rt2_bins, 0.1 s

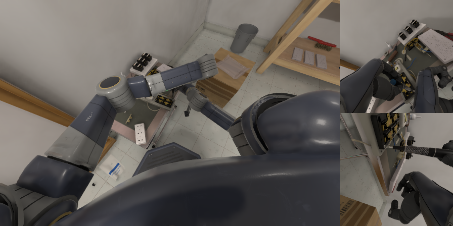R 490 -270 522, 52 -62 -59, 77 64 0, 13, tips 18 27 106, 18 67 108, 7 44 74, -10 40 66, -21 39 59. L 441 -156 606, 1 6 -100, -77 -64 -5, 5, tips 15 -36 124, 23 -55 125, 6 -58 125, -10 -43 56, -22 -42 51. Camera 91 -21 1082, 42 -13 -90, -31 -95 0

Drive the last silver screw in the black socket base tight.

0 128 128 128 128 128 128 220 128 128 128 128 128 128 128 128 128 128 128 128 128 128 128 128 128 128 128 128 116 255 128 128 128 128 128 128 128 128 128 128 128 128 128 128 128
